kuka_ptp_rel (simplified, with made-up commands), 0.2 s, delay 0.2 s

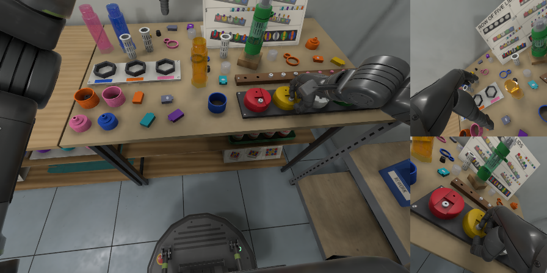R joints 78 80 -69 126 55 -64 53, 482 -328 839, 8 0 -100, 100 0 8, 10, tips 18 28 107, 18 64 105, 7 43 74, -10 40 66, -22 39 59. L joints 104 6 -47 74 44 -111 46, 604 26 1077, 0 0 -100, -100 0 0, 96, tips 15 12 123, 21 -106 124, 4 -106 125, -13 -107 122, -28 -104 102. Torso joints 171. Base. Camera 157 -10 1234, 50 -7 -86, -10 -99 2

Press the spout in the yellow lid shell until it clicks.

R: PTP_REL {A1 1.55, A2 -2.58, A3 1.16, A4 -2.69, A5 1.64, A6 -2.07, A7 -1.72}
R: GRIP(11.9)
R: SET_index({index_x -0.1, index_y 1.2, index_z 0.9})
L: PTP_REL {A1 -0.05, A2 0.08, A3 0.04, A4 0.15, A5 0.02, A6 -0.05, A7 0.03}
